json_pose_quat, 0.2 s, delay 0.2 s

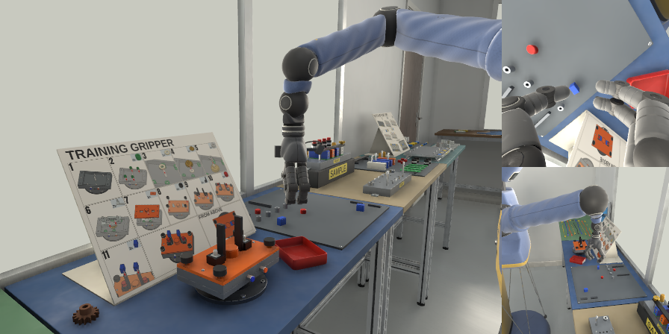R 632 -141 75, -2 3 -100, -67 74 3, 39, tips 0 -37 162, 15 25 160, -15 24 160. Base. Camera 185 646 342, 59 -79 -19, -80 -60 -1
{"arm": {"position": [0.632, -0.141, 0.075], "rotation": [0.002, 0.357, -0.934, -0.016], "gripper": 0.039, "thumb": [0.000, -0.037, 0.162], "index": [0.015, 0.025, 0.160], "middle": [-0.015, 0.024, 0.160]}, "base": [0.000, 0.000, 0.000]}

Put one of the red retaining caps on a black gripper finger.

{"arm": {"position": [0.648, -0.229, 0.045], "rotation": [-0.003, 0.361, -0.933, -0.006], "gripper": 0.025, "thumb": [0.000, -0.025, 0.159], "index": [0.015, 0.022, 0.160], "middle": [-0.015, 0.021, 0.160]}, "base": [0.000, 0.000, -0.001]}
